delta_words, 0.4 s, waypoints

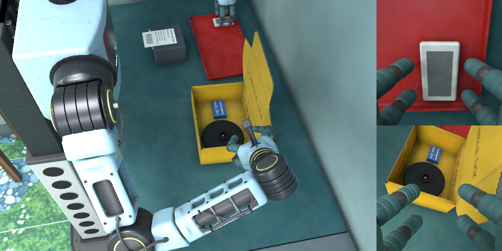R 140 792 491, -8 64 76, 91 -26 32, 37, tips 19 -26 131, 19 26 131, -19 26 131, -19 -26 131. L 130 991 1176, 0 100 -1, -16 1 99, 48, tips 19 32 131, 19 -32 131, -19 -32 131, -19 32 131. Base. Camera 1022, -1 83 56, 100 1 0

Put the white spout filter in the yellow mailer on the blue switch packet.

R left 1 near 1 tipaway 0 open 1t500500500i500500500m500500500r500500500 L left 1 down 14 tipaway 0 open 1t500500501i500500500m500500500r500500500 B500500500
